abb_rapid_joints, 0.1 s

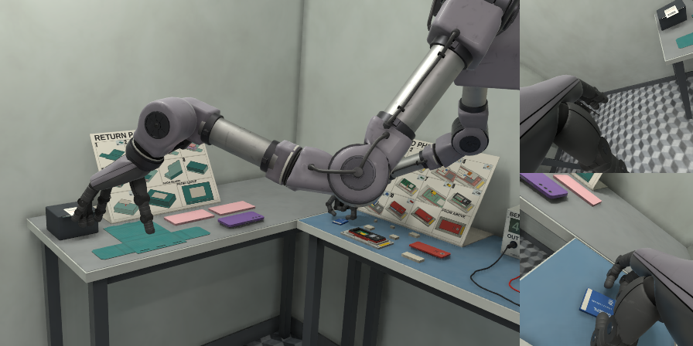R joints -9 25 69 13 -26 30, 379 -507 13, 4 7 -100, 89 -45 0, 21, tips 16 21 108, 23 72 110, 5 44 74, -11 40 66, -27 38 59. L joints 22 23 86 23 -72 -2, 592 425 266, 0 0 -100, -100 0 0, 96, tips 15 12 123, 26 -105 124, 5 -106 125, -16 -106 122, -40 -102 103. Torso joints 730. Base. Camera 45 1195 607, 34 -91 -25, -93 -36 4
T_ROB_R: MoveAbsJ [-9.3,24.9,69.4,12.7,-26.4,30.3], vmax, fine, tool0;
T_ROB_R: g_MoveTo 21.3;
T_ROB_R: Set_thumb [15.6,21.5,108.2];
T_ROB_R: Set_index [23.2,72.0,109.6];
T_ROB_R: Set_middle [5.0,43.6,74.4];
T_ROB_R: Set_ring [-11.3,40.2,66.2];
T_ROB_R: Set_little [-27.1,37.8,59.4];
T_ROB_L: MoveAbsJ [22.2,22.9,86.1,23.3,-71.6,-1.6], vmax, fine, tool0;
T_ROB_L: g_MoveTo 96.0;
T_ROB_L: Set_thumb [15.0,12.0,123.1];
T_ROB_L: Set_index [25.9,-105.4,124.4];
T_ROB_L: Set_middle [5.0,-106.2,125.3];
T_ROB_L: Set_ring [-16.1,-106.3,121.7];
T_ROB_L: Set_little [-39.7,-102.0,103.2];
Set_torso [729.6];
Set_base [0.0,0.0,0.0];

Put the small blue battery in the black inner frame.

T_ROB_R: MoveAbsJ [-9.0,24.7,68.9,12.5,-26.1,30.3], vmax, fine, tool0;
T_ROB_R: g_MoveTo 21.1;
T_ROB_R: Set_thumb [15.9,21.8,108.2];
T_ROB_R: Set_index [23.1,72.0,109.5];
T_ROB_R: Set_middle [5.0,43.7,74.2];
T_ROB_R: Set_ring [-11.3,40.3,66.1];
T_ROB_R: Set_little [-26.7,37.7,59.4];
T_ROB_L: Set_thumb [15.0,11.9,123.1];
Set_base [-0.3,-0.1,0.0];
